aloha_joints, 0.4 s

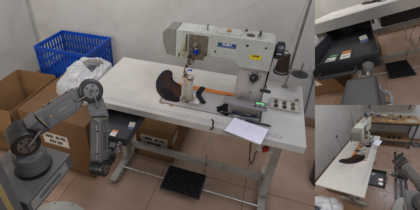R joints 35 62 -31 132 129 111 -171, 360 -269 28, 99 0 -11, 0 -100 0, 40. Torso joints 305. Base. Camera -547 -823 1007, 76 29 -58, 35 -94 -1
[0.604, 1.086, -0.536, 2.310, 2.243, 1.939, -2.988, 1.00, 0.305, 0.000, 0.000, 0.000]

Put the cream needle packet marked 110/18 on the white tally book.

[0.419, 0.860, -0.721, 2.415, 2.147, 1.602, -2.832, 1.00, 0.305, 0.000, 0.000, 0.000]
